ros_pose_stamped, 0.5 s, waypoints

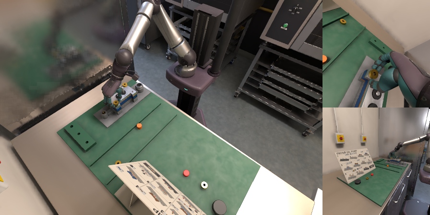R 563 -89 113, 0 0 -100, 100 -1 0, 30, tips 15 24 124, 24 68 125, 6 69 125, -10 41 66, -22 39 59. Base. Camera 849 449 817, -47 -38 -79, -65 76 2
pose: {position: {x: 0.5632, y: -0.0894, z: 0.1127}, orientation: {x: -0.709, y: -0.705, z: 0.001, w: 0.001}}
gripper: {position: 0.0298}
thumb: {thumb_x: 0.0149, thumb_y: 0.0238, thumb_z: 0.1239}
index: {index_x: 0.0237, index_y: 0.0682, index_z: 0.1250}
middle: {middle_x: 0.0060, middle_y: 0.0690, middle_z: 0.1249}
ring: {ring_x: -0.0103, ring_y: 0.0406, ring_z: 0.0660}
little: {little_x: -0.0218, little_y: 0.0388, little_z: 0.0594}
base: {forward: 0.0000, left: 0.0000, turn_left: 0.000}

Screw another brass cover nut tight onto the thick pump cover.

pose: {position: {x: 0.5627, y: -0.0888, z: 0.1132}, orientation: {x: -0.773, y: -0.635, z: 0.000, w: 0.002}}
gripper: {position: 0.0219}
thumb: {thumb_x: 0.0149, thumb_y: 0.0255, thumb_z: 0.1239}
index: {index_x: 0.0237, index_y: 0.0661, index_z: 0.1250}
middle: {middle_x: 0.0060, middle_y: 0.0612, middle_z: 0.1249}
little: {little_x: -0.0215, little_y: 0.0389, little_z: 0.0595}
base: {forward: 0.0000, left: 0.0001, turn_left: 0.000}
